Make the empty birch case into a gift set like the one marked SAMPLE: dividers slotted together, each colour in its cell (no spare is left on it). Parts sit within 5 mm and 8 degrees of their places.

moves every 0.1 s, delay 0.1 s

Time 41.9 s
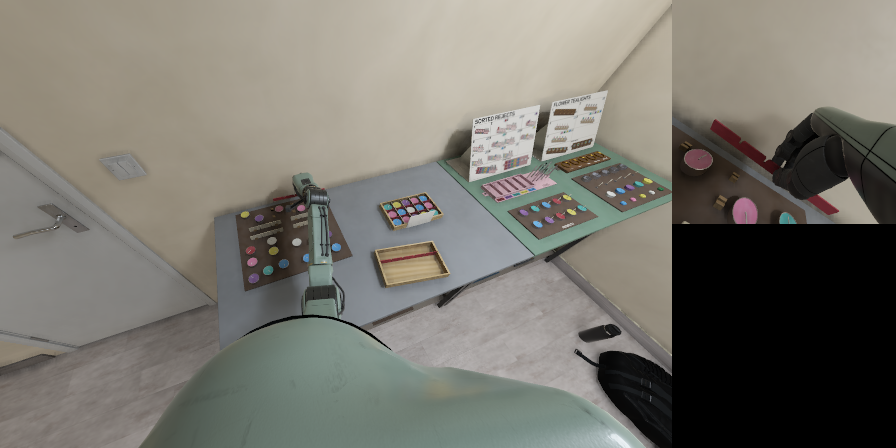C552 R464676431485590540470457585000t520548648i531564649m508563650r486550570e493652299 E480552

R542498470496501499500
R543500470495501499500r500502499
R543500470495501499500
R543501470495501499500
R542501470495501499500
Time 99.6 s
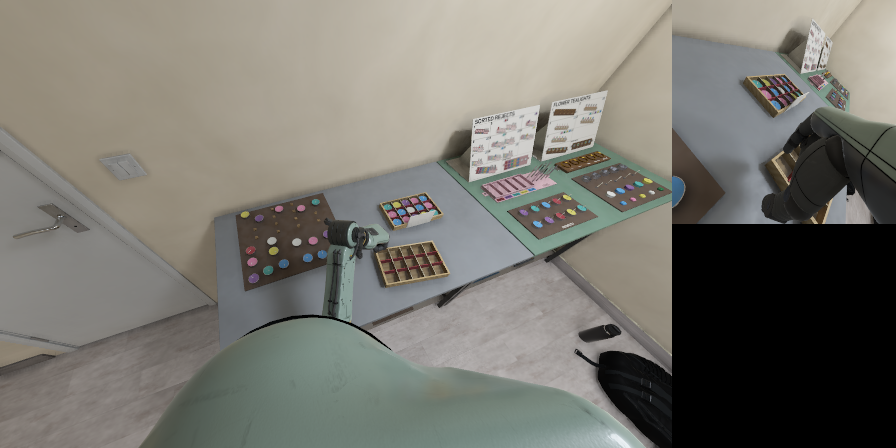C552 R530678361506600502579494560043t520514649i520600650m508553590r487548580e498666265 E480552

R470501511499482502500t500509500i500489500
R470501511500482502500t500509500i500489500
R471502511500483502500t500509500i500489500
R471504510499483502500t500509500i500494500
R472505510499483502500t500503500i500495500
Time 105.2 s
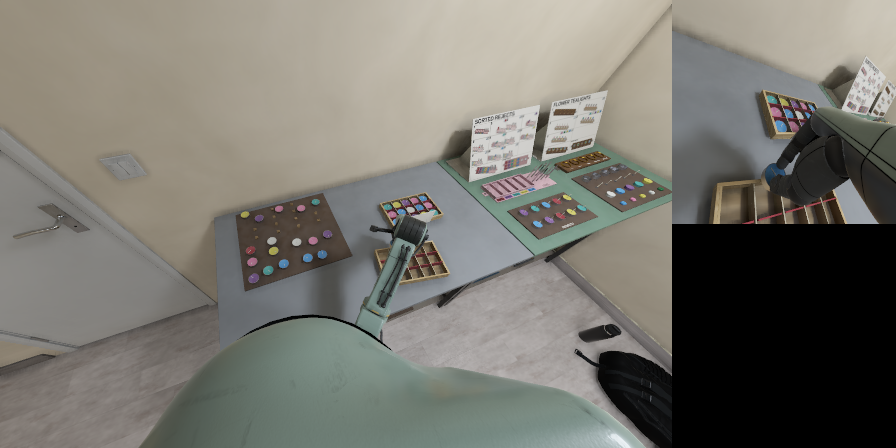C552 R561679371501600501540499592005t519538649i521569651m508554576r487552568e513662274 E480552

R552500499500503500500
R550500499500503499500
R542501499500503499500
R533502500500502499500
R523502500
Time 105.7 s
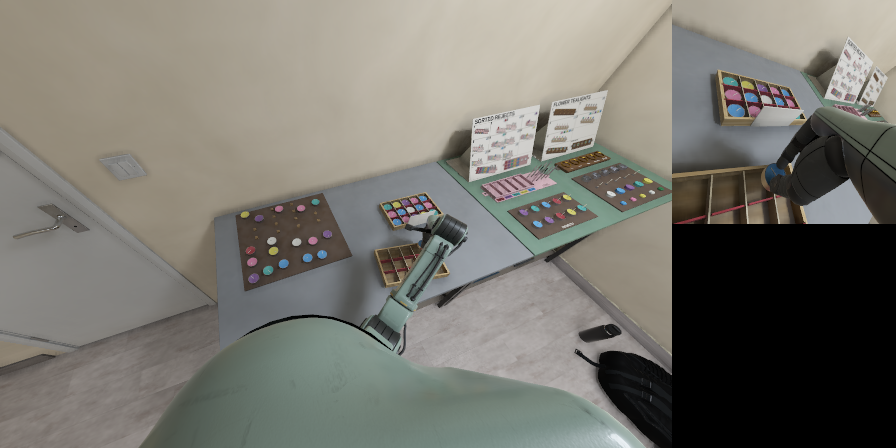C552 R588679370500600501545499589005t519538649i521569651m508554576r487552568e526657280 E480552

R514502499501501499500
R506502500
Rt501510497i501491497m500500499
R499500500t501507498i501494498m500499501r500500501
Rm500499502r500499502
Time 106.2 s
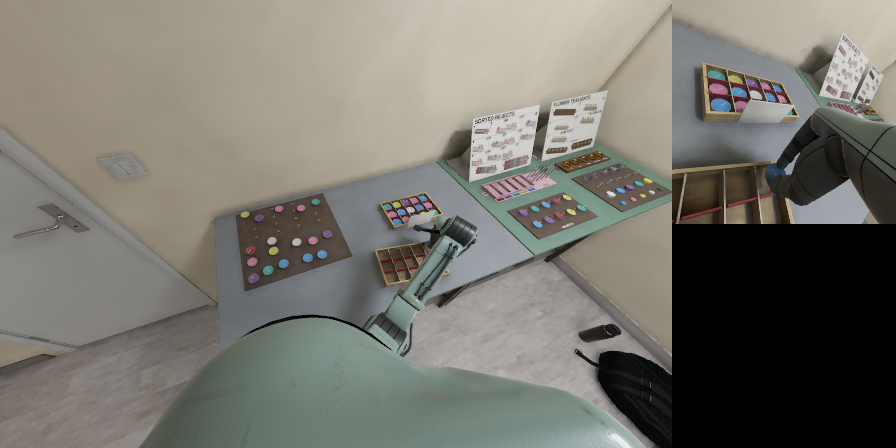C552 R593680370501600501546498589005t519538649i521570651m508554576r487552568e530655281 E480552

Rm500499503r500499503
R500503501m500500503
R500508501
R500512501
R500514500
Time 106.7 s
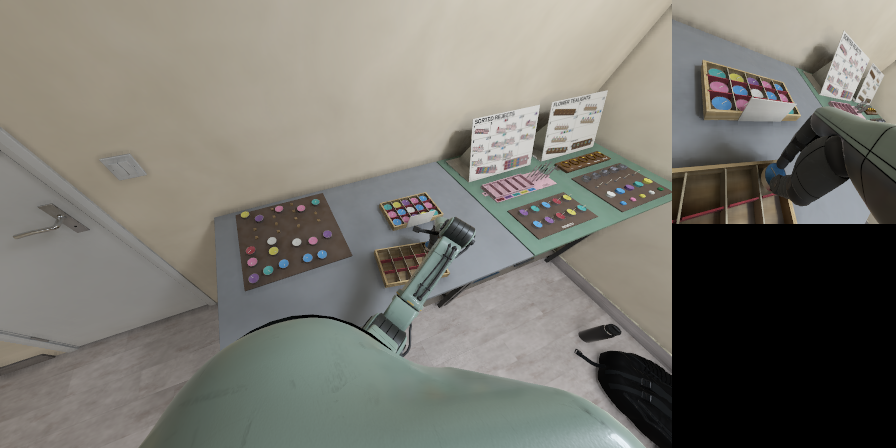C552 R593683370501600501546499589005t519538649i521570651m508553580r487551571e529656281 E480552

R500512500
R500510500m500499501r500499501
R500506500t501505499i501496499m500500502r500499503
Rt501502499i500501499m500500503r500499506
R500501500t500499499i499505499m500497506r500499507
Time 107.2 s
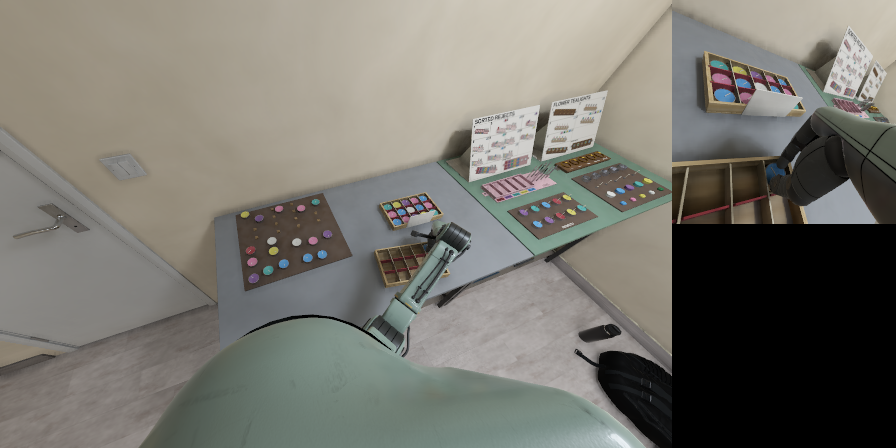C552 R593688371501600501546498589004t519538649i522570651m508553581r487550572e528657280 E480552

Rm500498506r500499506
Rt500499500i499505500
Ri499505501m500501502
Ri499506501m500501502
Rm500501502
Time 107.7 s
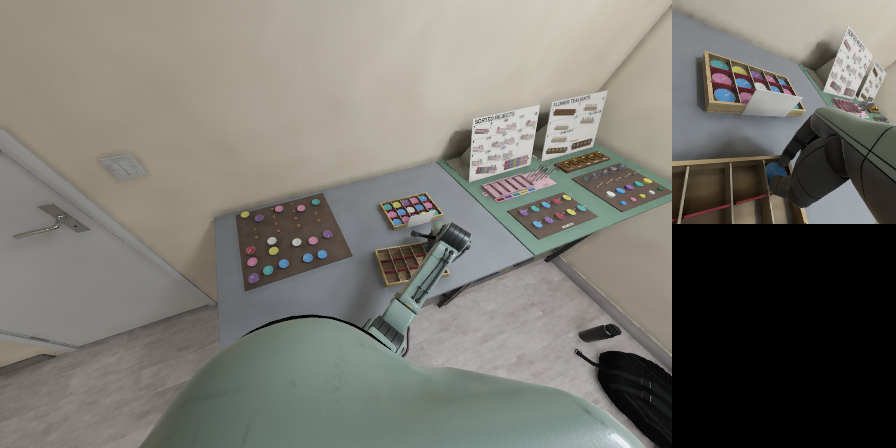C552 R593688371501600501546498589004t520538648i521573649m508551588r487548579e528657280 E480552

Rt500498501i499506502
R500498500t500497501
R499494500i499506502
R497487501t499496501
R492482501500499500500t499498500
R479483502500498500500t500498500i500500499
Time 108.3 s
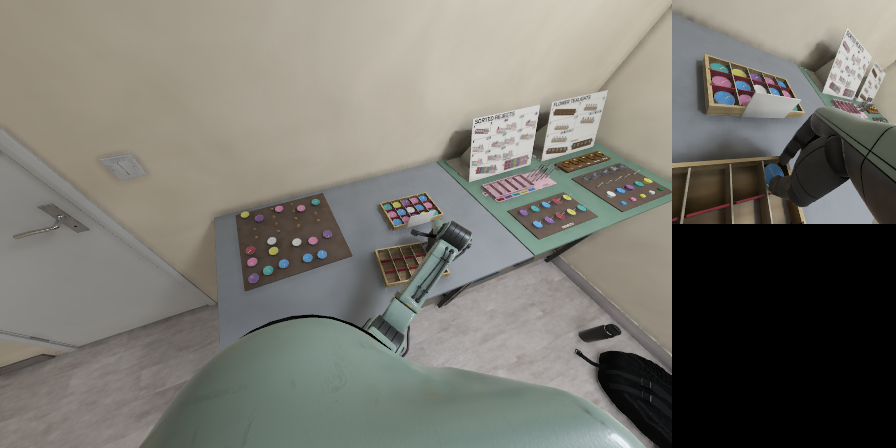C552 R593685370501600501546498589010t520536649i520579651m508552590r487548579e528656280 E480552

R465487503500497500500i500499499
R454491503499497500500i500499499
R448495504499497501500
R446497504500496501500
R446499504500496500500
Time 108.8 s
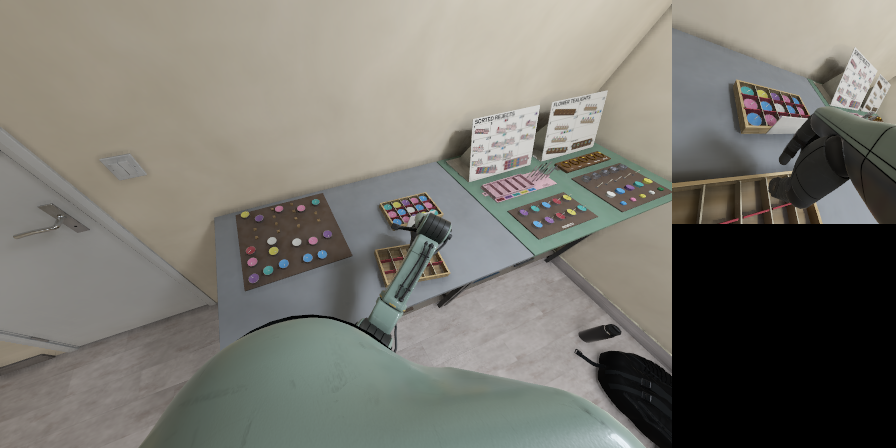C552 R573678372501600501542498591011t520535649i520578650m508552590r487548579e520659278 E480552

R445500504500497500500
R446500505500497501500
R446500505499496501500
R446500504499496501500
R446501504500496501500
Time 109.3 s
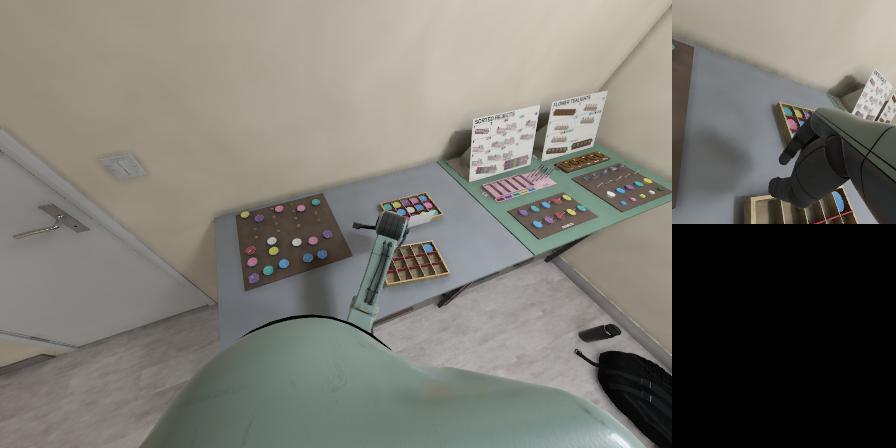C552 R543678375502600501536498593011t520535649i520578650m508552590r487548579e508663274 E480552

R446500504500496501500
R446500504500496501500
R446500504500496501500
R446501504500496501500
R447501504500496501500
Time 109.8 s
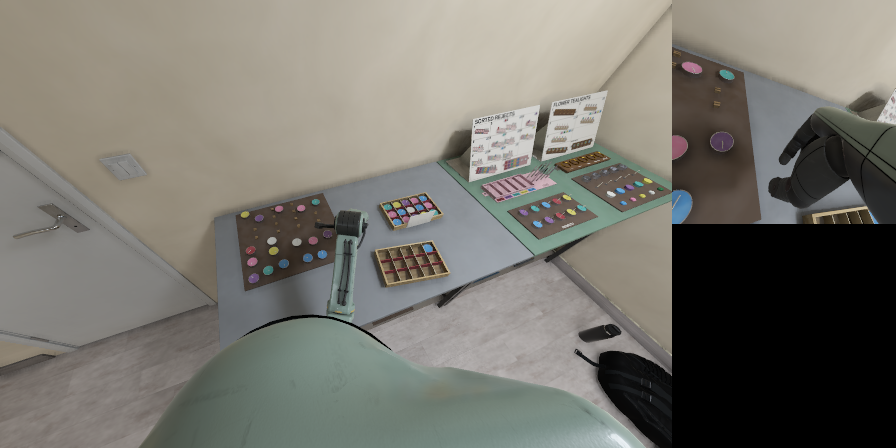C552 R512678377501600501529498596011t520535649i520578650m508552590r487548579e500664272 E480552

R448502504500497501500
R449504504500497500500
R456506504500497500500
R466508503500497501500
R479509501
